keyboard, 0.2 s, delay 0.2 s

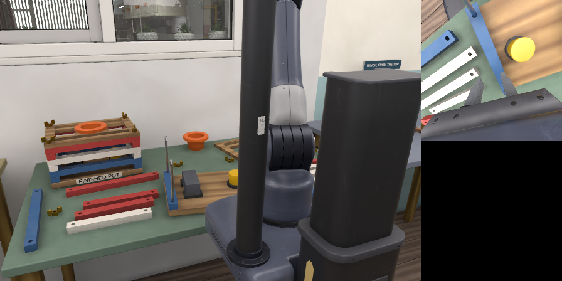R 160 454 1036, 0 100 1, -100 0 -9, 40. Base. Camera 549, 0 34 94, 100 0 0

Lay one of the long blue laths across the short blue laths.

> d47 r4 s11 e15 z2
